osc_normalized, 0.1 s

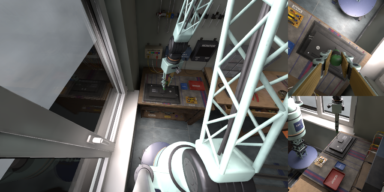R 598 79 246, 0 0 -100, -43 90 0, 31. Camera 49 217 882, 54 5 -84, 9 -100 0

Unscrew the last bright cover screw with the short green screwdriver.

[0.001, 0.000, -0.011, 0.000, 0.001, 0.145, 0.99]
